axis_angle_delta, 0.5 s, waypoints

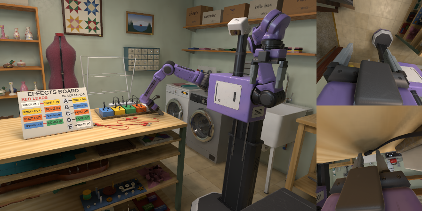R 224 -604 882, -75 3 -66, -4 -100 0, 39. L 383 394 1304, 0 0 -100, 0 -100 0, 94. Base. Camera 1129 864 1413, -49 -83 -26, -86 50 3

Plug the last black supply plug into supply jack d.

right position: -0.1 0.0 -0.5; rotation: -0.48 -0.87 0.12 0.2
left position: 0.0 0.0 0.0
